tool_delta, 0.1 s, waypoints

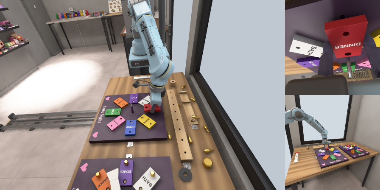R 2 437 479, -24 97 1, -2 0 -100, 43. Base. Camera 471, -6 62 78, 99 10 0

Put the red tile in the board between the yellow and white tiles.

R501500500500500501495 B500501500
